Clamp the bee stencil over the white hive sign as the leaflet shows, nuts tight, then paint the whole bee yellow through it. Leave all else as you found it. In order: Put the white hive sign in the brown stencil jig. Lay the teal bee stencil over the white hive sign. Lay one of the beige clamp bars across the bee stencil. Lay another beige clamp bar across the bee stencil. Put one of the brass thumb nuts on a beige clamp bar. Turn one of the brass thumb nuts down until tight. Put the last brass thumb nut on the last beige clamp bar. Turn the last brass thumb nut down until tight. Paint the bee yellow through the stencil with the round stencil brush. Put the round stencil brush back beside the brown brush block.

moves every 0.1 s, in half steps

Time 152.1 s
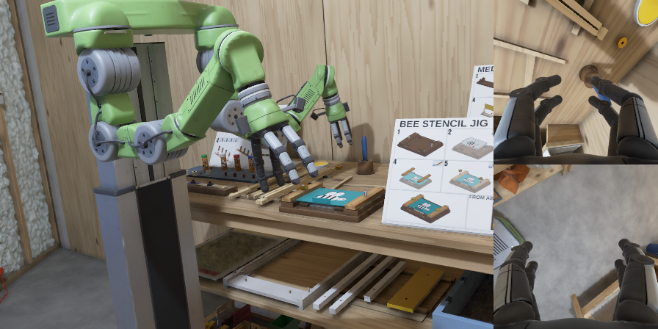C512 R512553469526594478534470411126t518426647i518574647m482574647r482426647e446538523 L583577696528594519512477597044t518530647i518470647m482470647r482530647e511558646

L496492593485422483500
L496496593487422483500
L496500591489422486500
L499514589491422486500
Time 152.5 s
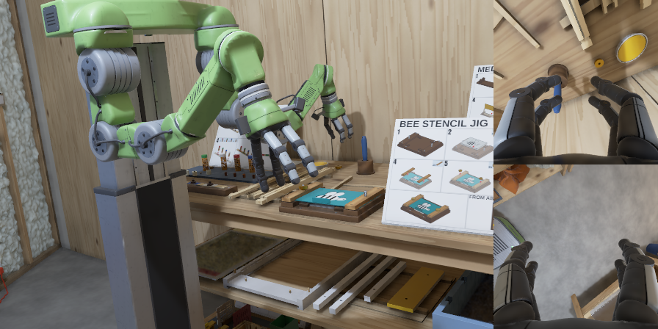C512 R512553469526594478534470411126t518426647i518574647m482574647r482426647e446538523 L583577716525594525456488589044t518530647i518470647m482470647r482530647e516556656

L499532589492422486500
L497554587496426487500
L498570581498428487500
L499580569498438489500
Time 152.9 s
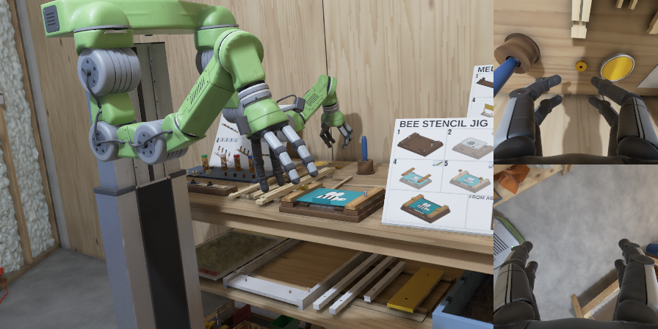C512 R512553469526594478534470411126t518426647i518574647m482574647r482426647e446538523 L583589734517593532416497554044t518530647i518470647m482470647r482530647e519555663

L499580555500452490500
L497568534502470492500
L497552514503486496500
L498528502502496498500
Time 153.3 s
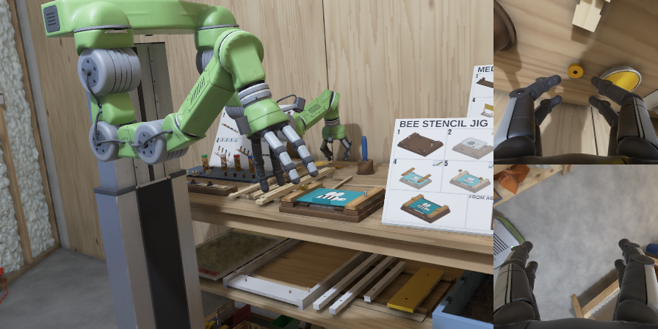C512 R512553469526594478534470411126t518426647i518574647m482574647r482426647e446538523 L583602740514593535407500537044t518530647i518470647m482470647r482530647e520556665

L498510498
hold
hold
L499510504500492500500
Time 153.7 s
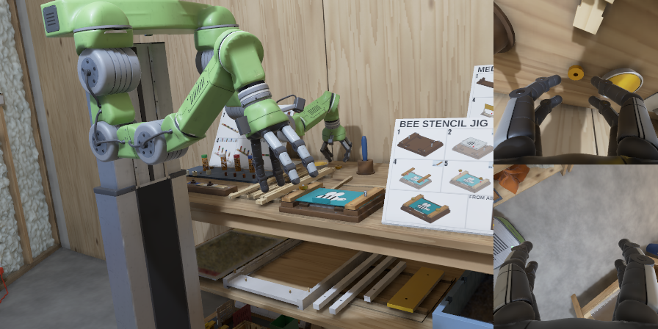C512 R512553469526594478534470411126t518426647i518574647m482574647r482426647e446538523 L583602740514592535407500537044t518530647i518470647m482470647r482530647e520556665

L501522506500486500500
L500526508500486500500
L500524508500490498500
L499518506
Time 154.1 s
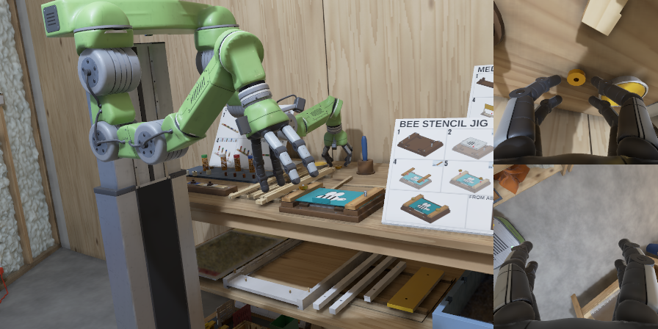C512 R512553469526594478534470411126t518426647i518574647m482574647r482426647e446538523 L584608742511593536404500528044t518530647i518470647m482470647r482530647e521555666

L499514506
L497506504
hold
hold
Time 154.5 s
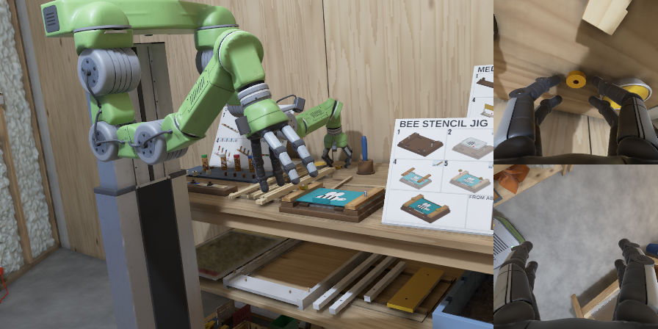C512 R512553469526594478534470411126t518426647i518574647m482574647r482426647e446538523 L584610743511592537404501528044t518530647i518470647m482470647r482530647e521555666

hold
Lt500497500i500504500m500503500r500497500
Lt500491500i500509500m500509500r500491500
Lt500493500i500506500m500506500r500494500
L498500500t500495499i500509498m500508498r500492498
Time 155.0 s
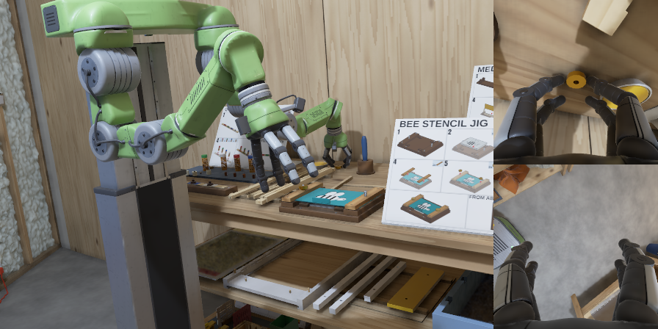C512 R512553469526594478534470411126t518426647i518574647m482574647r482426647e446538523 L584610742511592537404501528031t518523647i518475647m482476647r482524647e521555666

Lt500490496i500516495m500515495r500485495
Lt500486495i500522492m500521493r500479493
Lt500491498i500512497m500511497r500489497
Lt500496499i500506499m500498501r500502501
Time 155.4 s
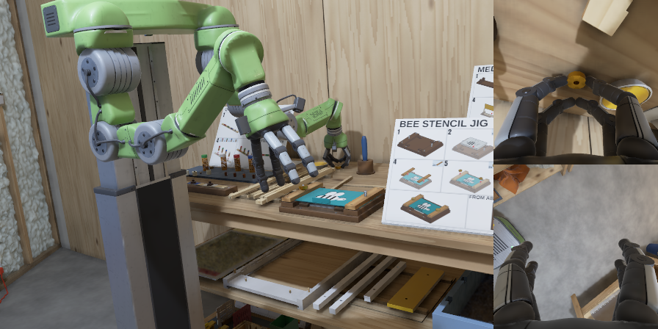C512 R512553469526594478534470411126t518426647i518574647m482574647r482426647e446538523 L584610742511592536404500528023t518520646i518481646m482492642r482507642e522555666

L498494500
L496476497
L497452493500502500500t500493499i500509498m500500501r500500501
L498426479498504498500t500492498i500510497m500502500r500498500
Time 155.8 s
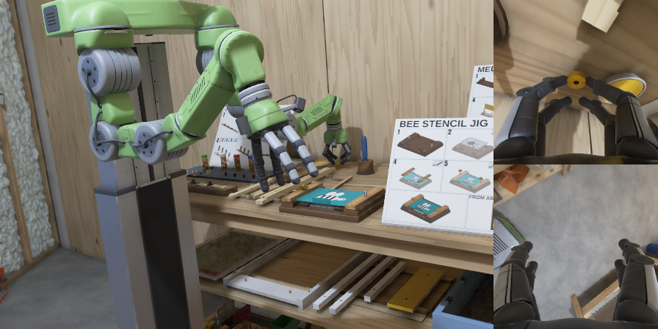C512 R512553469526594478534470411126t518426647i518574647m482574647r482426647e446538523 L584604741512592536404500529024t518520646i518480646m482487644r482513644e521555666

L497410463497508495500
L496406448495510495500t500492497i500512496m500504499r500496499
L495410440495512495500t500490497i500514495m500505498r500495498
L496414436493514495500t500489496i500516494m500506497r500494497
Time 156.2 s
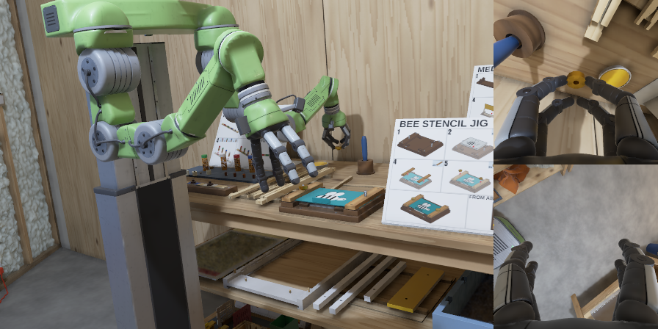C512 R512553469526594478534470411126t518426647i518574647m482574647r482426647e446538523 L584586730518593533407505536023t518520646i518480646m482492643r482508643e520556662

L495420430493516497500t500488495i500518493m500507497r500494497
L497430422493516497500t500486495i500520492m500506497r500494497
L497446412493518497500
L497468402493520497500t500487495m500505498
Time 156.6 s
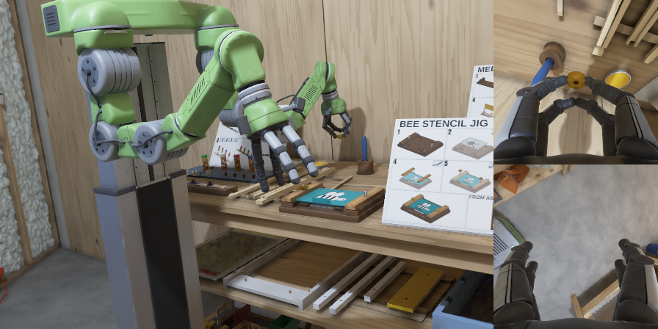C512 R512553469526594478534470411126t518426647i518574647m482574647r482426647e446538523 L583573714525593526412510547022t518519646i518481646m482494641r482506641e518556657

L496486395492520498500r500495498
L494496393494520501500
L496498393496522501500
L496498393496522501500
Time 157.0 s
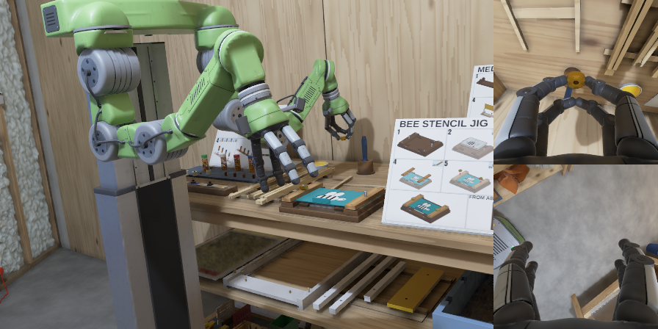C512 R512553469526594478534470411126t518426647i518574647m482574647r482426647e446538523 L583572692529594520420512559022t518519646i518481646m482494642r482506642e513559648

L496500393495520503500
L496500393495520505500
L496498393495520507500
L498498394495520507500
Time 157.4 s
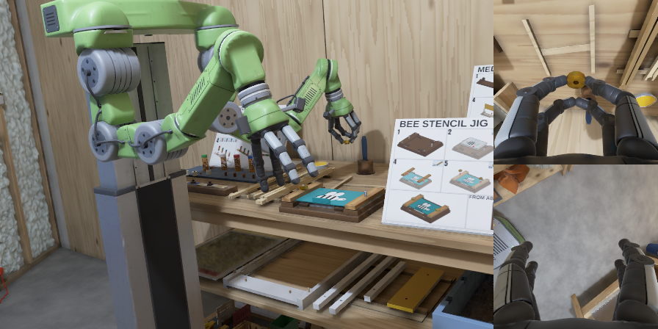C512 R512553469526594478534470411126t518426647i518574647m482574647r482426647e446538523 L582572670528595513429511569022t518519646i518481646m482494642r482506642e509560638

L500498394493520507500
L505500393493522505500
L509498394495522503500
L512498394498520502500
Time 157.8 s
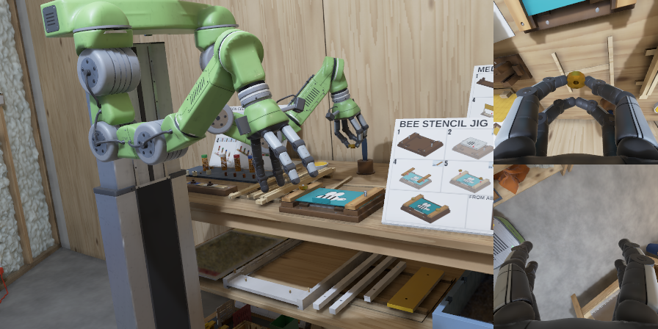C512 R512553469526594478534470411126t518426647i518574647m482574647r482426647e446538523 L583572648526596507439511579022t518519646i518481646m482494642r482506642e507558631

L514498397500520502500
L514500395500520500500t500489496i500517494m500502499r500498499
L512500394502520500500t500490497i500515495m500500501r500499500
L506508395504518499500t500489496i500517494m500502499r500498499
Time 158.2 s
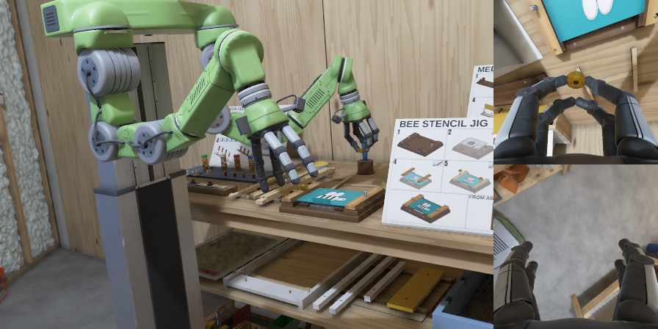C512 R512553469526594478534470411126t518426647i518574647m482574647r482426647e446538523 L586572626526596505451509587023t518519646i518481646m482493642r482507642e508558625

L498522398509518496500t500487495i500519493m500504498r500496498
L486536404509516494500r500495498
L477546410510516492500t500489496i500515495m500501500r500498500
L471554417512514492500t500491497i500513496m500499501r500501501
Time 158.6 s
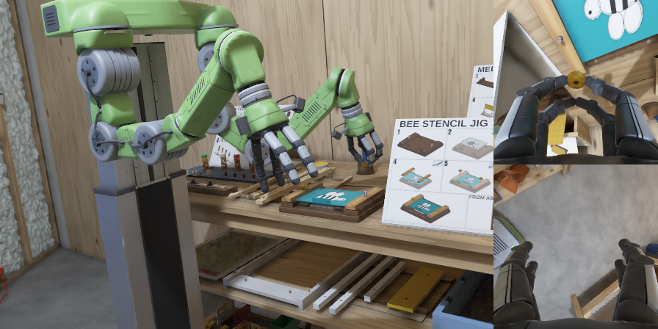C512 R512553469526594478534470411126t518426647i518574647m482574647r482426647e446538523 L584581606532594509461504592023t518519646i518481646m482493642r482507642e504565618

L471556427512512490500t500495498i500507498m500494502r500506502
L476552446507510493500
L484540466503506494500i500508497m500496501r500504501
L492522486t501493498i500509497m500499500r500501500
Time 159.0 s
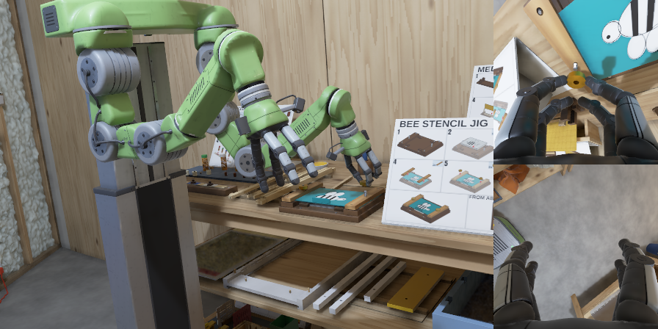C512 R512553469526594478534470411126t518426647i518574647m482574647r482426647e446538523 L580591596537592513467500594024t518520646i518480646m482488644r482512644e497572616

L496508497
Le484460507
hold
hold
L498504500502500500500
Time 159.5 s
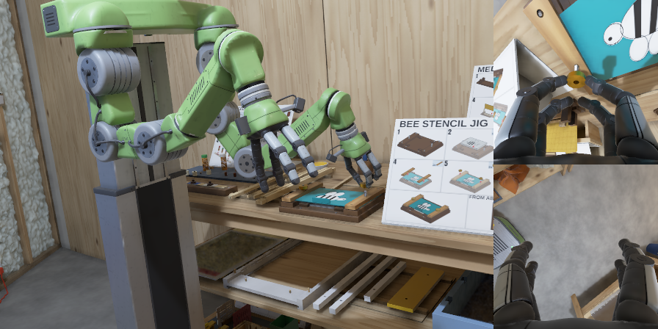C512 R512553469526594478534470411126t518426647i518574647m482574647r482426647e446538523 L580591596537592512467501594023t519520646i518480646m482489643r482511643e497573616

L498510500
L498512502
L498510502
L498508502
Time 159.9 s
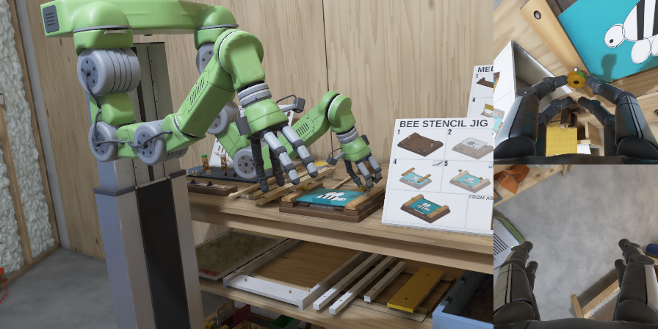C512 R512553469526594478534470411126t518426647i518574647m482574647r482426647e446538523 L580594596536592513467500594023t519520646i518480646m482489643r482511643e496573616

L498510502
L498512502
L498510500
L498506500
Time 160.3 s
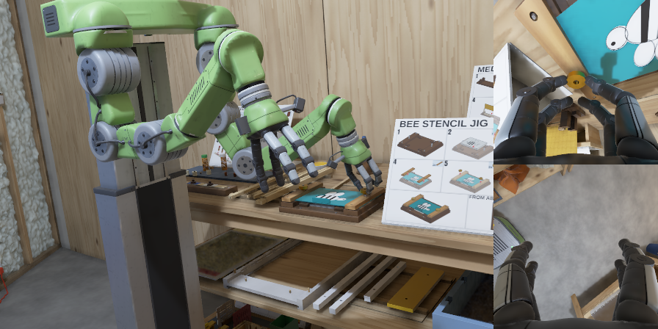C512 R512553469526594478534470411126t518426647i518574647m482574647r482426647e446538523 L580596596536592513467500594023t519520646i518480646m482489643r482511643e495574617

hold
Lt499493498i501510497m500501500r500499500
Lt499494498i501509497m500500501r500500501
Lt500495498i501507498
Lt501498500i500502500m500499500r500501500
Lt501500500i500499500
Lt500501500i500499500m500498499r500502499
Lt500502500i500498500
Lt500503500i500498500m500497500r500503500
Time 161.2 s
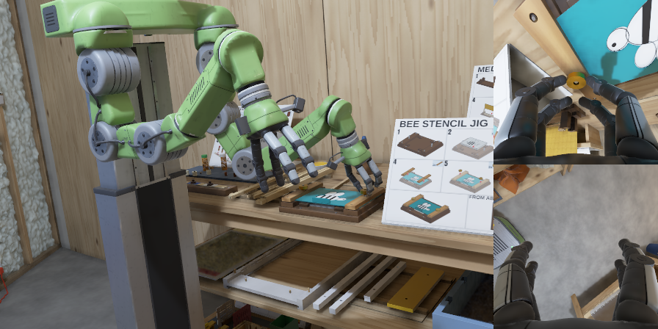C512 R512553469526594478534470411126t518426647i518574647m482574647r482426647e446538523 L580597596536592513467500594028t519522647i518478647m482487643r482513643e495574617

Lt500506500i500494500m500492501r500508501
Lt500504500i500495500m500489502r500511502
Lm500490503r500510503
Lm500493502r500507502
